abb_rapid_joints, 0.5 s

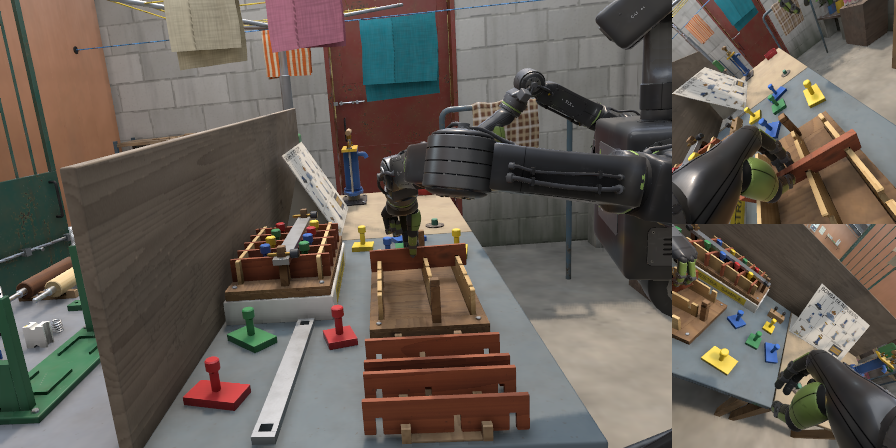R joints 98 109 -62 123 -83 85 -164, 302 -452 214, 0 0 -100, 100 0 0, 15, tips 15 32 124, 24 62 126, 6 62 126, -10 40 66, -22 39 60. L joints 103 18 -104 90 113 -41 -12, 468 -83 88, -3 -6 -100, -24 97 -5, 3, tips 15 -37 124, 24 -54 126, 6 -56 125, -11 -43 56, -22 -41 51. Torso joints 281. Base. Camera 304 1047 436, 27 -93 -24, -96 -26 -9
T_ROB_R: MoveAbsJ [97.6,108.8,-62.3,122.7,-82.5,84.9,-164.2], vmax, fine, tool0;
T_ROB_R: g_MoveTo 15.1;
T_ROB_R: Set_thumb [15.2,31.8,124.3];
T_ROB_R: Set_index [23.6,62.1,125.6];
T_ROB_R: Set_middle [6.0,61.7,125.6];
T_ROB_R: Set_ring [-10.0,40.5,66.2];
T_ROB_R: Set_little [-21.6,39.4,59.5];
T_ROB_L: MoveAbsJ [103.0,17.8,-104.3,89.6,112.5,-41.0,-11.5], vmax, fine, tool0;
T_ROB_L: g_MoveTo 3.5;
T_ROB_L: Set_thumb [15.2,-36.7,124.4];
T_ROB_L: Set_index [23.7,-54.5,125.5];
T_ROB_L: Set_middle [6.3,-55.8,125.0];
T_ROB_L: Set_ring [-10.5,-43.2,55.6];
T_ROB_L: Set_little [-22.0,-41.4,50.6];
Set_torso [281.4];
Set_base [0.0,0.0,0.0];

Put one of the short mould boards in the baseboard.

T_ROB_R: MoveAbsJ [97.7,108.7,-62.3,122.6,-82.5,85.0,-164.1], vmax, fine, tool0;
T_ROB_R: g_MoveTo 15.2;
T_ROB_R: Set_thumb [15.1,31.7,124.4];
T_ROB_R: Set_index [23.7,62.3,125.7];
T_ROB_R: Set_ring [-10.1,40.8,66.3];
T_ROB_R: Set_little [-21.4,39.4,59.5];
T_ROB_L: MoveAbsJ [103.6,17.5,-105.5,89.7,113.2,-40.0,-11.7], vmax, fine, tool0;
T_ROB_L: g_MoveTo 0.0;
T_ROB_L: Set_thumb [17.9,-48.5,120.4];
T_ROB_L: Set_index [22.6,-48.1,123.6];
T_ROB_L: Set_middle [5.5,-50.6,122.3];
T_ROB_L: Set_ring [-10.8,-43.5,55.4];
T_ROB_L: Set_little [-21.3,-40.7,51.3];
